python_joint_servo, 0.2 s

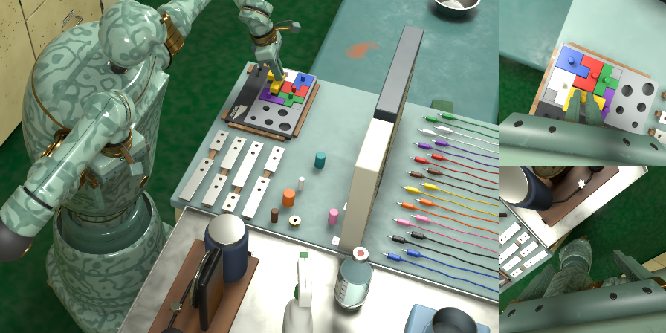R joints 169 67 -97 122 -110 162 -163, 296 -299 267, 0 0 -100, -37 -93 0, 110. L joints 141 89 -108 140 -129 110 -156, 415 358 69, 34 5 -94, 16 -99 1, 11. Torso joints 193. Base. Camera 829 -1051 1359, -22 62 -75, 93 35 2
right.servo_j([2.957, 1.168, -1.701, 2.128, -1.912, 2.822, -2.848])
right.gripper.move(0.110)
left.servo_j([2.461, 1.549, -1.879, 2.439, -2.251, 1.925, -2.720])
left.gripper.move(0.011)
torso.move(0.193)
base.move(0.000, 0.000, 0.000)

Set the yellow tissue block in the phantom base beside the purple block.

left.servo_j([2.459, 1.541, -1.881, 2.437, -2.257, 1.931, -2.719])
left.gripper.move(0.000)
